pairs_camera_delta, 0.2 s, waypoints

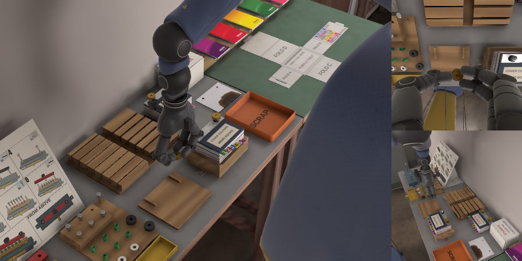R -51 68 1538, 0 74 67, 64 -51 57, 13, tips 0 -20 158, 15 16 161, -15 16 160. Base. Camera 2028, 0 -74 -67

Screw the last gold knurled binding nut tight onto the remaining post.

position x=+27 y=-31 z=+34 rotation rx=-0.1 ry=-15.0 rz=-13.7 grip=-13 thumb thumb_x=+0 thumb_y=+6 thumb_z=-3 index index_x=+0 index_y=-7 index_z=-4 middle middle_x=+0 middle_y=-5 middle_z=-3 | base forward=+0 left=+0 turn_left=+0.0
